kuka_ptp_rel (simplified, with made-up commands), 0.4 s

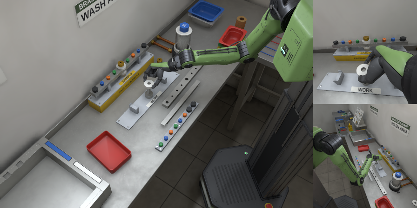R joints 0 20 97 -48 79, 554 -297 104, 52 35 -78, 55 -84 0, 27, tips 16 17 124, 15 73 125, 6 45 62, -10 43 55. Torso joints 859. Base. Camera 718 671 1183, -13 -61 -79, -98 19 1

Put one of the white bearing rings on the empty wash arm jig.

PTP_REL {A1 0.16, A2 -0.98, A3 -5.29, A4 5.40, A5 -1.32}
GRIP(12.3)
